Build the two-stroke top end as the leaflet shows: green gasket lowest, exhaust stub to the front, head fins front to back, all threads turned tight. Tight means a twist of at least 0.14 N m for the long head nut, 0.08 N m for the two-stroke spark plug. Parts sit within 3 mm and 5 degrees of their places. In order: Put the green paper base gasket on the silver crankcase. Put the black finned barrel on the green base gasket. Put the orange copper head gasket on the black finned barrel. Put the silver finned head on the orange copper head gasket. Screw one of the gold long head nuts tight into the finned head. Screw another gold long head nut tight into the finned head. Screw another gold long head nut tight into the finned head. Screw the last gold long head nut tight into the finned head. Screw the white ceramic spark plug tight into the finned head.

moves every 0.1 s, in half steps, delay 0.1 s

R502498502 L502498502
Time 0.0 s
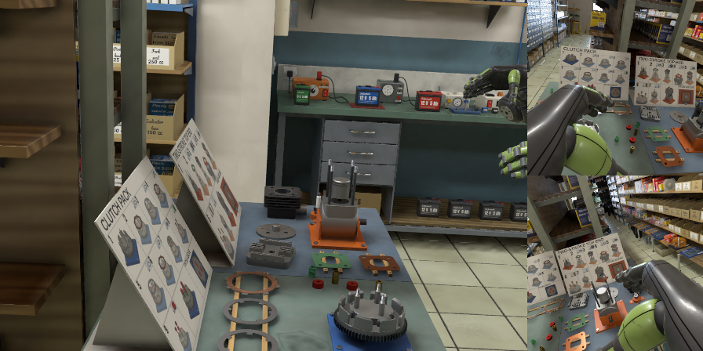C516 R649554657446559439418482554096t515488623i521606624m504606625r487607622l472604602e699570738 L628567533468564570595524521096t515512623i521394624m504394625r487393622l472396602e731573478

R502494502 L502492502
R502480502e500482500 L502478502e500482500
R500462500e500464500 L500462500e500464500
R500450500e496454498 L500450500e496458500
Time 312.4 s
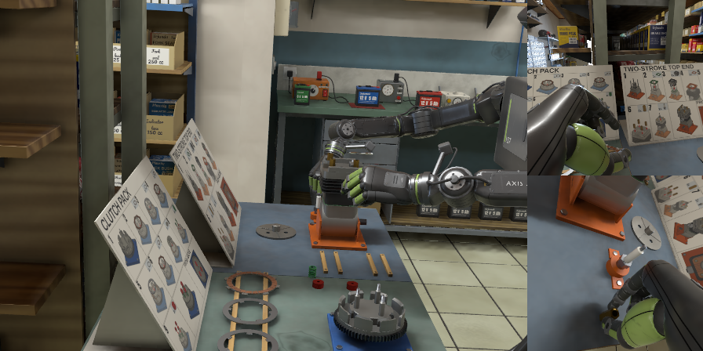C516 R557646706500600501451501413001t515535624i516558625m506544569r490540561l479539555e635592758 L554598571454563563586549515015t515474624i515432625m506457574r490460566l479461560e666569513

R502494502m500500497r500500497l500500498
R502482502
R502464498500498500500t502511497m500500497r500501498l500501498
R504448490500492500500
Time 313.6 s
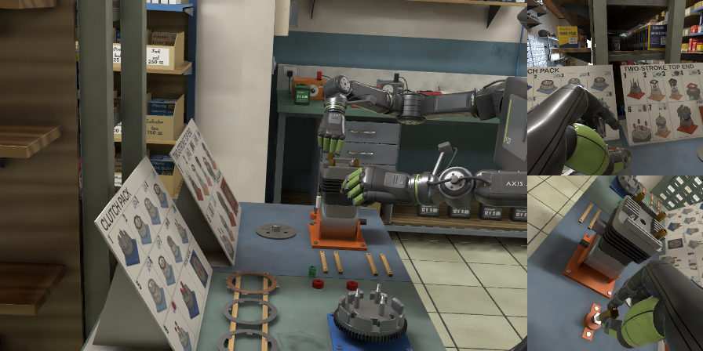C516 R559611693499600500489500401001t515535624i516558626m506545563r490543556l478542551e623580752 L554598570454563563586549515015t515474624i515432625m506457574r490460566l479461560e666569513

R510412456500464498500
R512424452500464500500
R514440446500464500500
R514458436500462500500
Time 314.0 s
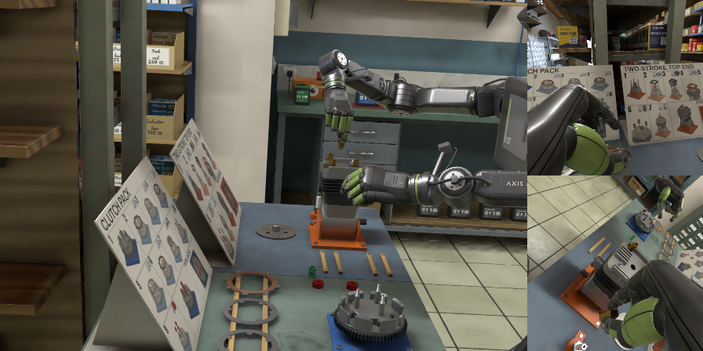C516 R561592682499600500519500402001t515535624i516558626m506545563r490543556l478542550e614571742 L554598570454563563586549515015t515474624i515432625m506457574r490460566l479461560e666569513

R516474428500462500500e466474432
R516494420500464500500
R518508418500466500500
R516514428500472500500
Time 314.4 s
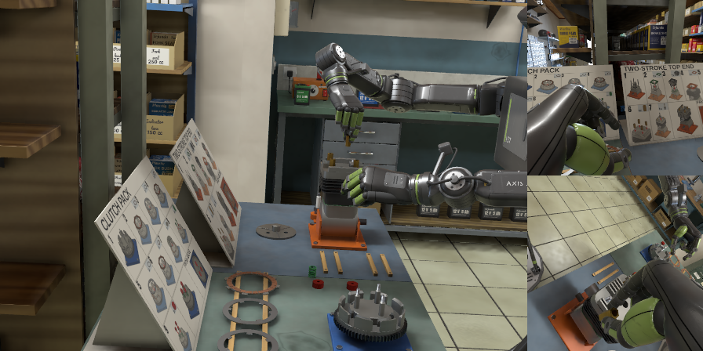C516 R564588668500600500542500409001t515535624i516558626m506545563r490543556l478542550e606566728 L554598570454563563586549515015t515474624i515432625m506457574r490460566l479461560e666569513

R514510448500480500500
R508506474498488500500
R504500494498496500500
hold
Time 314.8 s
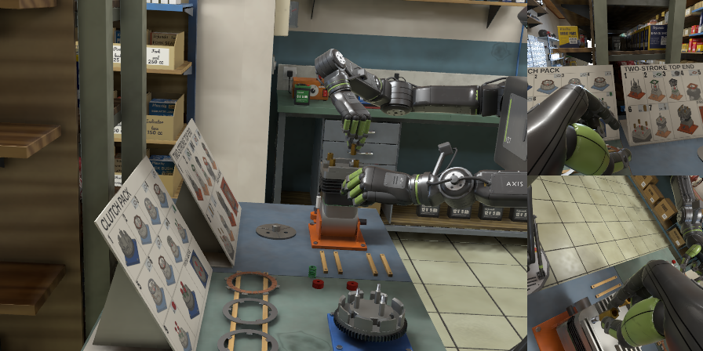C516 R566590656500600500557500418001t515535624i516558626m506545563r490543556l478542550e603567718 L554598570454563563586549515015t515474624i515432625m506457574r490460566l479461560e666569513

hold
hold
hold
Re500486504
Re500472510
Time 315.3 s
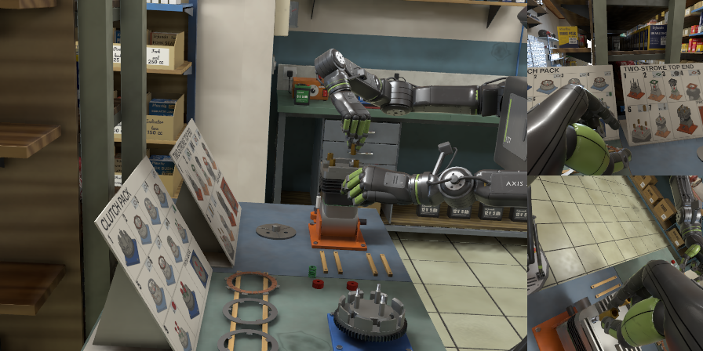C516 R566590656500600500556500417001t515535624i516558626m506545563r490543556l478542550e603567718 L554598570454563563586549515015t515474624i515432625m506457574r490460566l479461560e666569513

Re500468510
Re502466508
Re502464506
Re504462508
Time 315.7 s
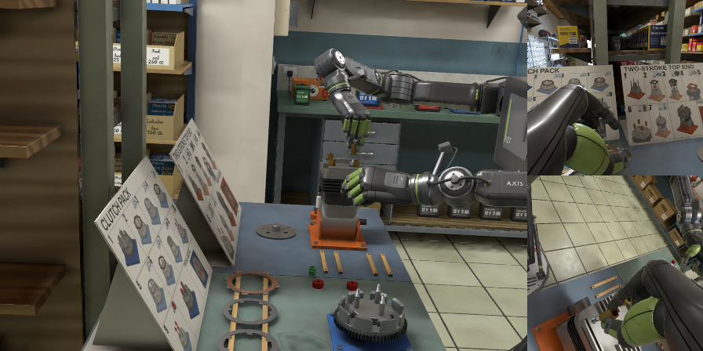C516 R566590656500600500557500418001t515535624i516558626m506545563r490543556l478542550e604560720 L554597570454563563586549515015t515474624i515432625m506457574r490460566l479461560e666569513

hold
R502496502e500484496
Rt503511497i501489496
hold
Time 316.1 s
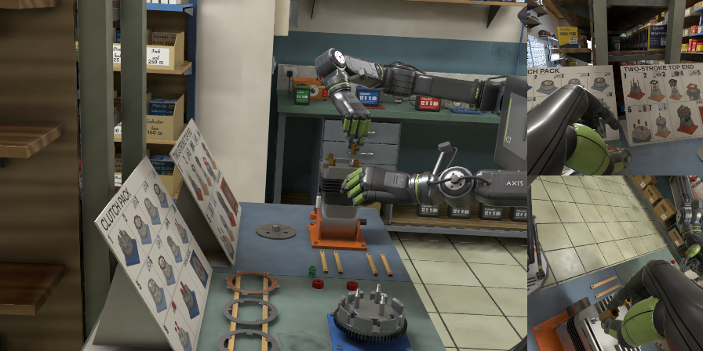C516 R566590656500600500557500418001t515535624i516558626m506545563r490543556l478542550e604555722 L554598570454563563586549515015t515474624i515432625m506457574r490460566l479461560e666569513

hold
hold
R504500502
R504502502498500502500
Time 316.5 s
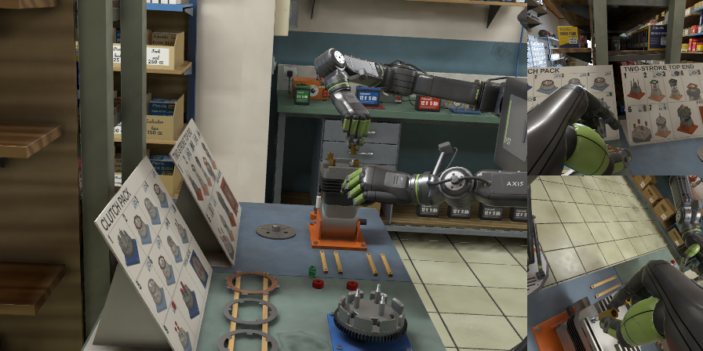C516 R566590656500600500556500417001t517535625i516558625m506545563r490543556l478542550e604554722 L554598570454563563586549515015t515474624i515432625m506457574r490460566l479461560e666569513

R506504502498500504500
R506506502498500504500t500512496
R504506502498500502500
R504506504
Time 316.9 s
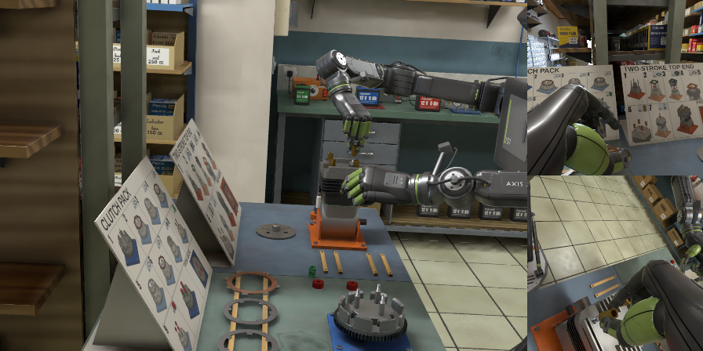C516 R566591656499600499557500418001t517535625i516558625m506545563r490543556l478542550e605555723 L554598570454563563586549515015t515474624i515432625m506457574r490460566l479461560e666569513

R502506502
R502508502
R502510502
R504510504
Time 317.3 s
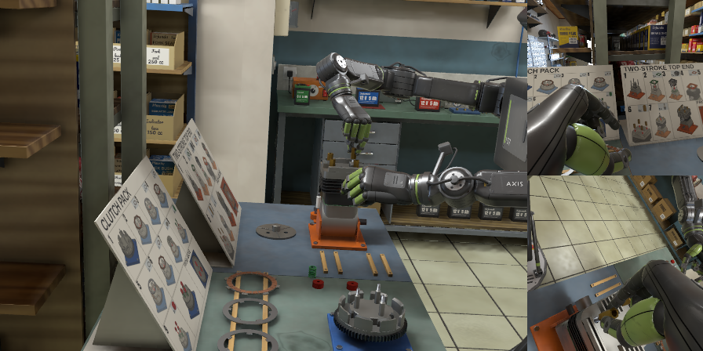C516 R566593656498600498557499418001t517535624i516558626m506545563r490543556l478542550e605556724 L554598570454563563586549515015t515474624i515432625m506457574r490460566l479461560e666569513

R504508502
R502508502
R502508502
R502508502
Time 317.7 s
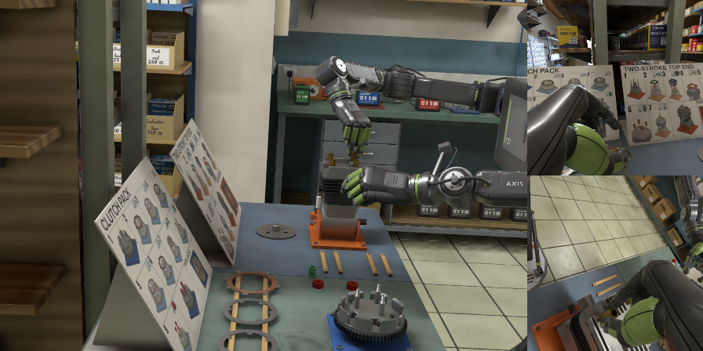C516 R566596656498600498557499418001t517535624i516558626m506545563r490543556l478542550e605558724 L554598570454563563586549515015t515474624i515432625m506457574r490460566l479461560e666569513

R504506502t500511496i502489496
R502498502
R502496502
hold
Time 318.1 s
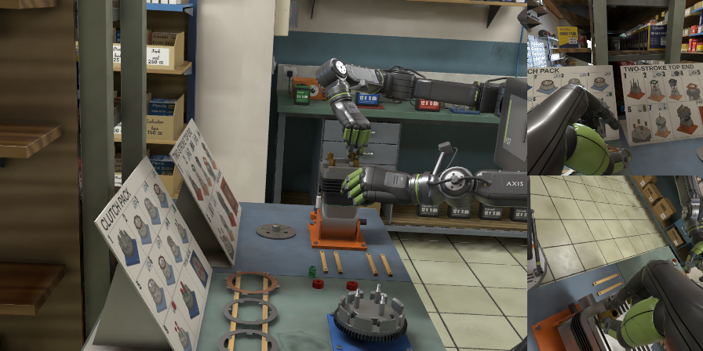C516 R566596656498600498557499418001t516535624i516558625m506545563r490543556l478542550e605558724 L555598570454563563586549515015t515474624i515432625m506457574r490460566l479461560e666569513

hold
hold
hold
R502496502500538498500t500514496i502487495l500500501
R502494502502578496500t501521492i504480491
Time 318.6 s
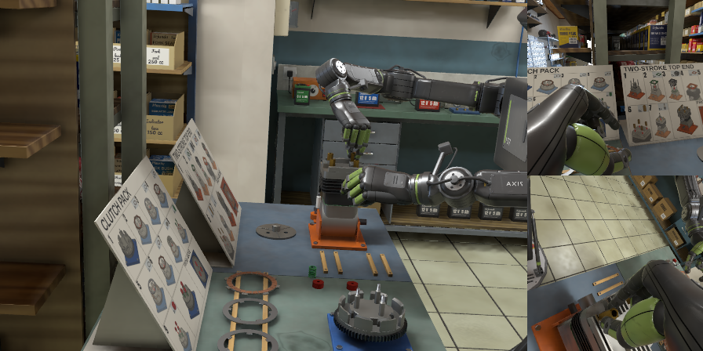C516 R566596656498600498557499418001t516535624i516558625m506545563r490543556l478542550e605558724 L554598570454563563586549515015t515474624i515432625m506457574r490460566l479461560e666569513

R502494502500592498500t501523491i504479491e530484572
R502496502500592500500
R502494502498592502500t506522492l501500500
R498494502498590502500
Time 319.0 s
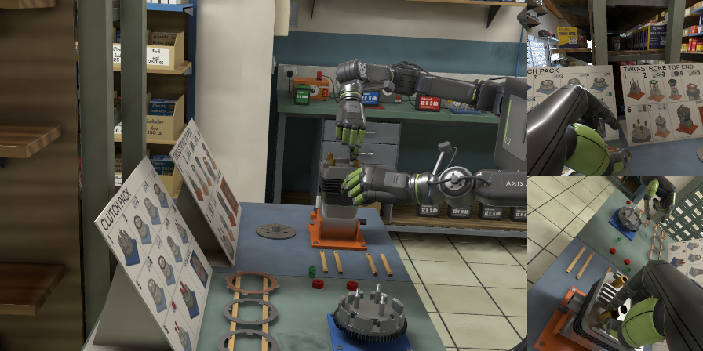C516 R567597656500600500498500400001t513536624i516557625m506545563r490543556l478542551e611556738 L554597571454563563586549515015t515474624i515432625m506457574r490460566l479461560e666569513

R498494502498586500500e522448522
R500494502498584500500
R500494502498584502500
R502494502500584502500e492482480
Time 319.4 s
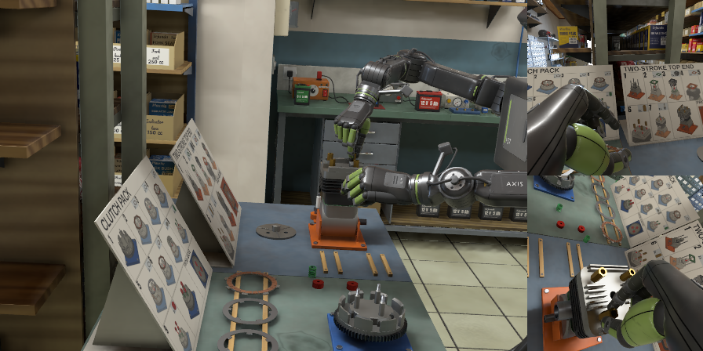C516 R566597656500600500439500421001t516536624i516558625m506545563r490543556l478542551e615546743 L554598570454562563586549515015t515474624i515432625m506457574r490460566l479461560e666569513

R502494502500586500500
R500496502498590500500
R500494502498578502500t502513496i502488496
R502494502500546502500t500501500i500499500
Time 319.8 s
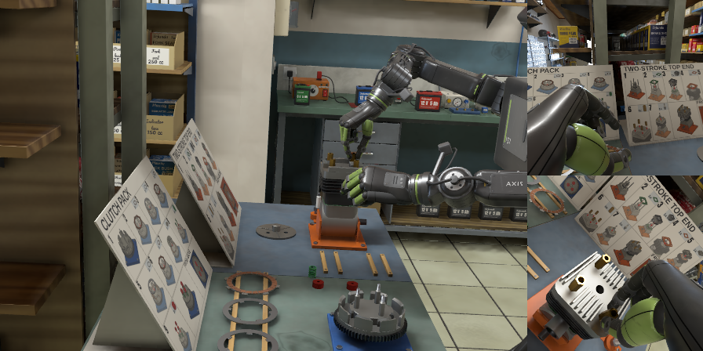C516 R566597656500600500402500480001t516535625i516557625m506545563r490543556l478542551e613542737 L554598570454563563586549515015t515474624i515432625m506457574r490460566l479461560e666569513

R502494502500520500500t500498500i499502500
R502496504500512498500t501497500i500504500
R502498504500492498500t501495499i500506499m500500502r500499502l500499501e502498502
R502500502502452500500t500495499i499505500m500499505r500498504l500498503e512508530
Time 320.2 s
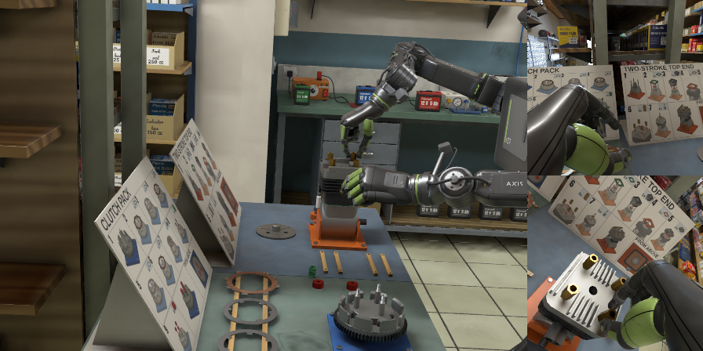C516 R566596656500600500400500495006t516532625i516561625m506545563r490543556l478542551e611540732 L554598570454563563586549515015t515474624i515432625m506457574r490460566l479461560e666569513

R502500504502422500500t499497500m500497506r500499503l501498506
R504500504500412500500m500499506r500499506l500500504
R502500504500412500500t499501500l500500503
R502498502500414500500m500501504r500499505l500500502
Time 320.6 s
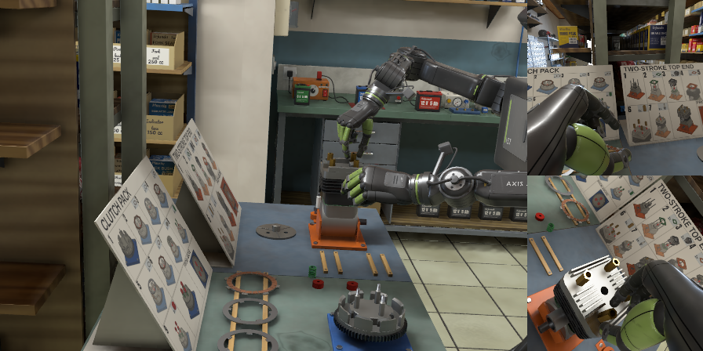C516 R566596656500600501413500451011t515528625i515565625m507542569r490541561l478540556e614544740 L554598570454563563586549515015t515474624i515432625m506457574r490460566l479461560e666569513

R502498500498416500500m500500502r500500502
R502498500498416500500m500500502r500500502
R502500502500416500500m500500502l501500501e484536482
R504500502500412500500
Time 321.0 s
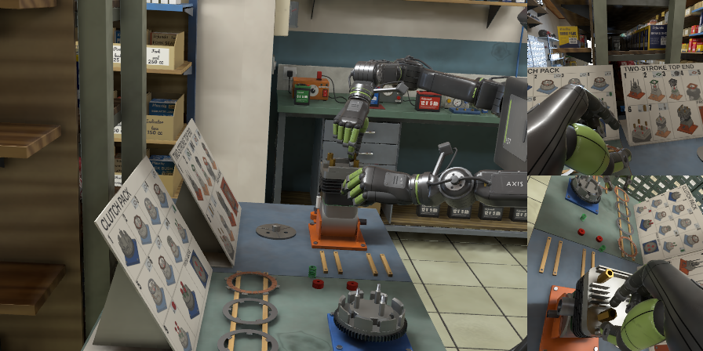C516 R566596656499600500458500409010t515529624i515565626m507543572r490540565l478540558e614552743 L554598570454563563586549515015t515474624i515432625m506457574r490460566l479461560e666569513

R504498502500408500500t500505500i500495500l500499501
R504498502500400500500l500499501
R504498502500402500500t500504500i501494500e464510412
R504498500500434500500t500504500i501494500
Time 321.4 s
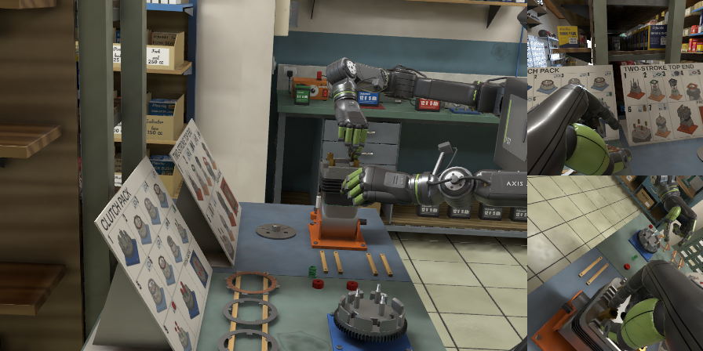C516 R566596656500600499534499406004t515533624i515561626m507543574r490540566l479539560e608559732 L554598570454563563586549515015t515474624i515432625m506457574r490460566l479461560e666569513

R504498502500470500500t500499500i501494500
R504498504502486500500t500501500i500497500
R502500504502500500500t501511497i501491497m500500499r500500499l500500499
R500500504500538502500t502520493i503483492m500500497r500500497l501500497
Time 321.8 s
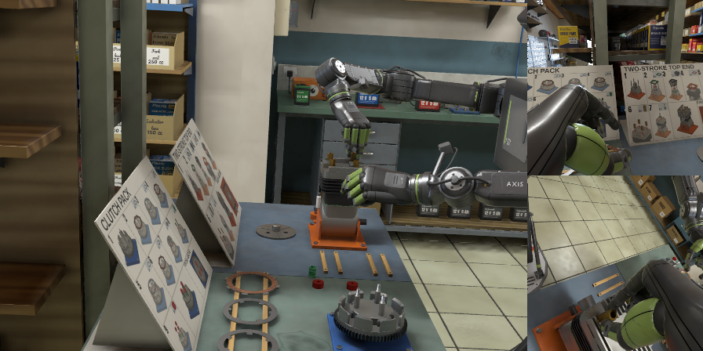C516 R566596655500600499555499417003t515532625i516558626m507543574r490540566l479539560e605559723 L554597570454563563586549515015t515474624i515432625m506457574r490460566l479461560e666569513

R500498504500574502500t502524490i504478489e526492572
R502498504500590500500m500500497r500500497l501501497
R502496504500594500500t503521492m500500497r500500497
R502496502498592502500t505521492m500500497r500500497l500500498e532466554
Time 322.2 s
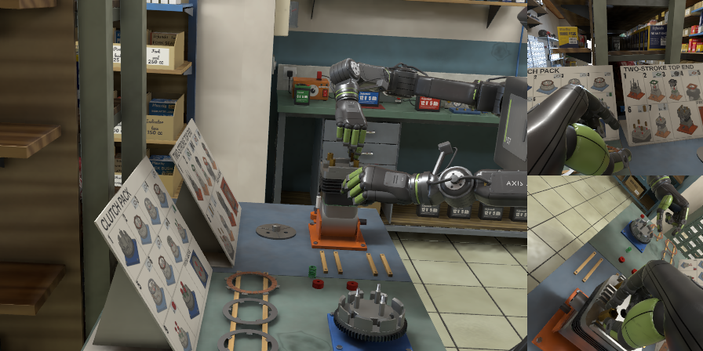C516 R566596656500600500514500401000t513535624i518557625m507543571r490540563l479539556e609557735 L554597570454562563586549515015t515474624i515432625m506457574r490460566l479461560e666569513

R500496502498590502500t507521492m500500497r500500497l500500498
R500496504498588502500
R502496502498584502500t508521492m500500497r500501497l500501498
R502496502500582500500
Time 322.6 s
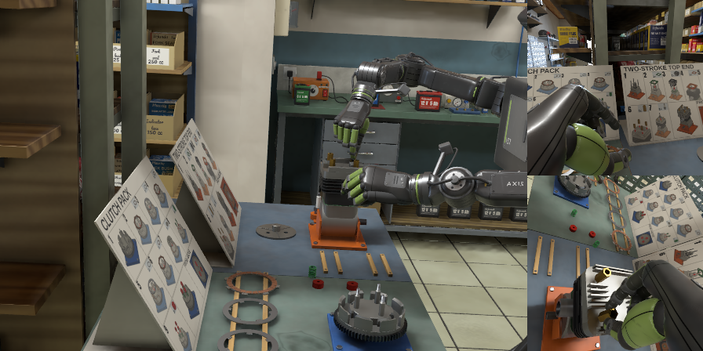C516 R566596656499600500443500418000t513535624i519556625m507543567r490540559l479540554e615549743 L555598570454562563586549515015t515474624i515432625m506457574r490460566l479461560e666569513

R502496502500584500500e490482476
R502496502498588500500m500501498r499501498l500501498
R504496502498590500500
R504496502500574500500t504511497i500488496m500500499r500501500l500500499
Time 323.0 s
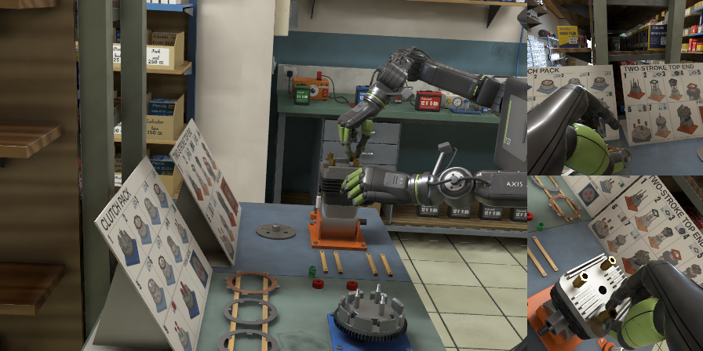C516 R566597656500600500406500467000t514535624i519556625m507544564r490541557l478541551e614544739 L554598570454563563586549515015t515474624i515432625m506457574r490460566l479461560e666569513

R502496500500542500500t499500500i500499500m500499501r501499501l500499501
R502496500500518500500t500498500i500502500
R504496502500510500500t500497500i500504500
R504498502500488500500t501495500i499506500m500500503r500499502l501500502e502498502
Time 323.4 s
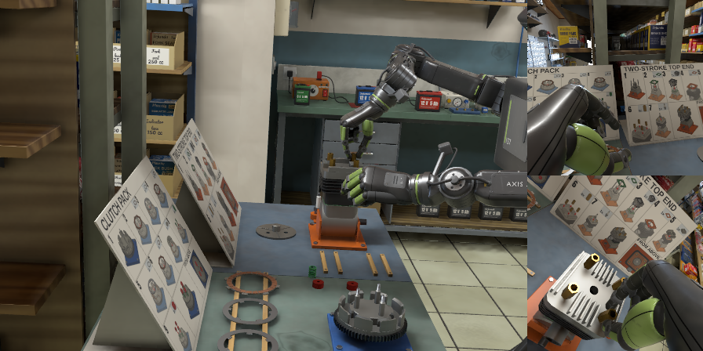C516 R566596656500600500400500495003t513532624i519559626m507543564r491541557l478540552e611542732 L554598570454563563586549515015t515474624i515432625m506457574r490460566l479461560e666569513

R502498502502448500500t501496500i497506500m500500506l501499504
R502498504502420500500t501498500m500500506r499501505l500499503
R502500504500412500500m500500506r499500504l501498503
R502500504500412500500i499500500m500500502r500499503l501499503e514528536
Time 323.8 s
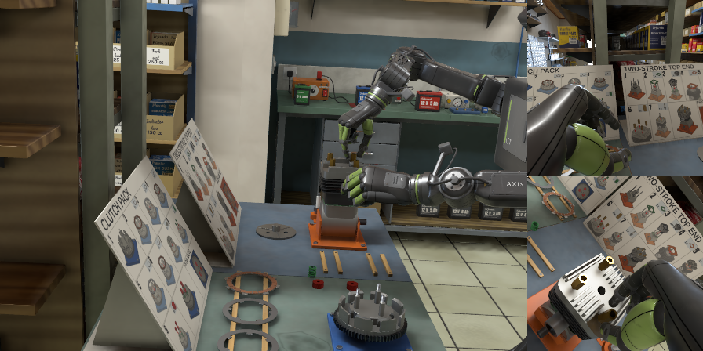C516 R566596656500600501410500456010t514528624i516565626m507543571r490540561l478539555e613544738 L554598570454563563586549515015t515474624i515432625m506457574r490460566l479461560e666569513

R502498502498412500500m499500502r500499503l500500502
R502498500498414500500m499501502
R502498502500414500500l500500501
R502498502500414500500r500501501l500500502
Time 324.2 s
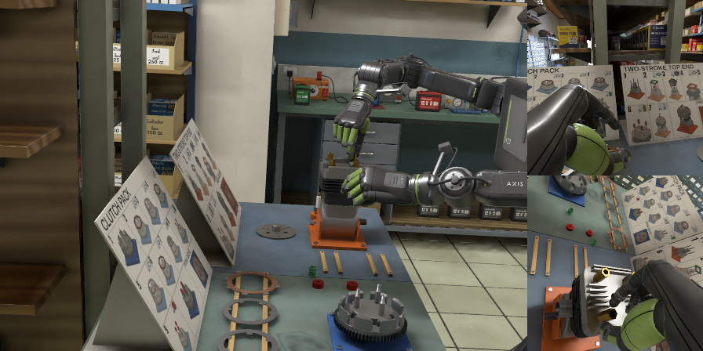C516 R566596656499600501454500411011t515528624i516565626m506543574r490539565l478539558e615551743 L554598570454562563586549515015t515474624i515432625m506457574r490460566l479461560e666569513

R502500502500412498500r500501501
R504500502498424500500e474522456
R504498502498456500500
hold
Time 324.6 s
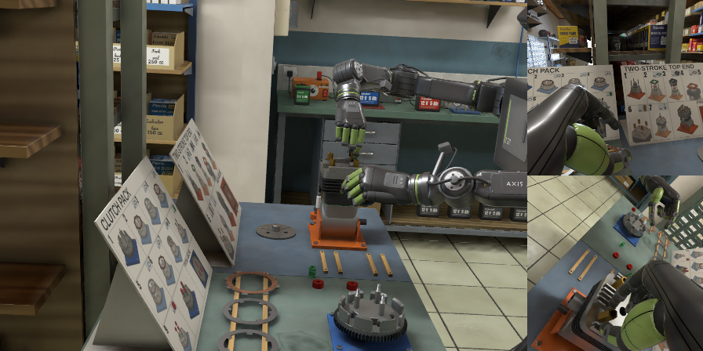C516 R566596655500600499509499400011t515528624i516565626m506544574r490540566l478539560e610558736 L554598570454563563586549515015t515474624i515432625m506457574r490460566l479461560e666569513

hold
hold
hold
hold
R500498502
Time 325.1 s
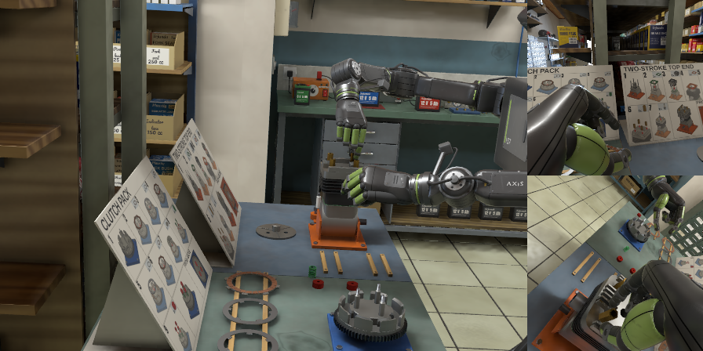C516 R566596656500600499512499401011t515528624i516565626m506544574r490540566l478539560e609558735 L555598570454563563586549515015t515474624i515432625m506457574r490460566l479461560e666569513

hold
hold
R504500502502534502500t501503500i500495500
R504500502502562502500t500505500i500494500
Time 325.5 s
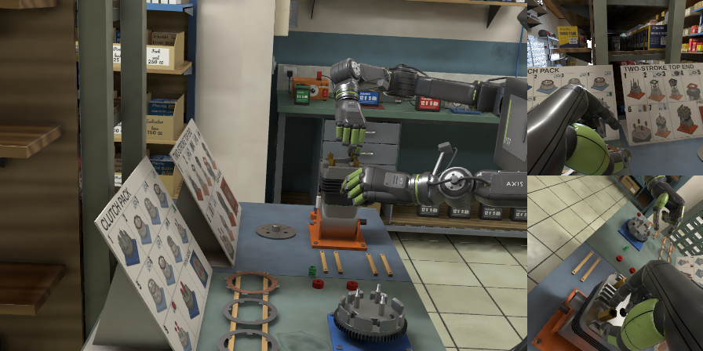C516 R566596656500600499511499401011t515528624i516565626m506544574r490540566l478539560e609558735 L554598570454563563586549515015t515474624i515432625m506457574r490460566l479461560e666569513

R506496502500542500500i500493500
R504496502498510500500t500504500i501493500
R502500500498494500500t500504500i500498499
R502500502500496500500t500502500
